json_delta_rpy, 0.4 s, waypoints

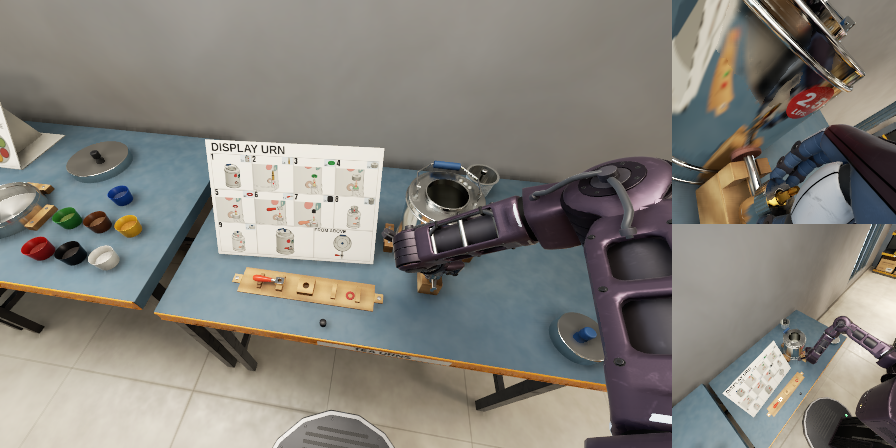R 489 -163 95, 1 -11 -99, 62 -78 9, 27, tips 12 18 105, 20 58 106, 5 58 105, -8 35 48, -18 35 43. Base. Camera 126 10 676, 62 10 -78, 15 -99 0

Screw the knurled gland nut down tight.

{"arm": {"position": {"x": -0.3, "y": 2.0, "z": 0.0}, "rotation": {"roll": -1.6, "pitch": -1.3, "yaw": 44.6}, "grip": 0.47, "thumb": {"thumb_x": 0.0, "thumb_y": -3.9, "thumb_z": 0.0}, "index": {"index_x": 0.0, "index_y": 6.3, "index_z": 0.0}, "middle": {"middle_x": 0.0, "middle_y": 6.5, "middle_z": 0.0}, "ring": {"ring_x": 0.0, "ring_y": 0.0, "ring_z": 2.5}, "little": {"little_x": 0.5, "little_y": -2.0, "little_z": 3.1}}, "base": {"forward": -0.5, "left": 0.5, "turn_left": 0.0}}
